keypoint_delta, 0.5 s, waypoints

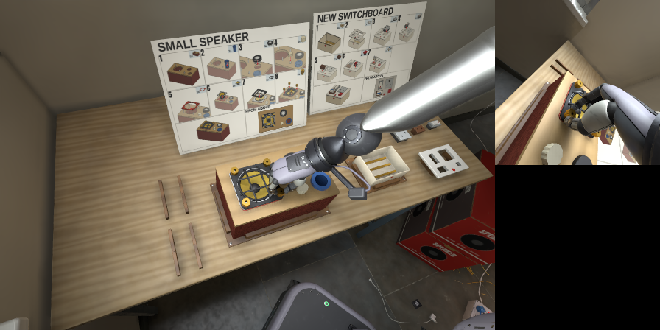R 117 485 233, 0 100 0, -99 0 -11, 6, tips 12 26 104, 13 51 105, 6 37 54, -8 36 49. Base. Camera 630, 8 85 52, 100 -9 0

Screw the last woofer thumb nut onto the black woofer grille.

R500500500495500497506500502t504510497i501491496m500500499r500500499 B500500500
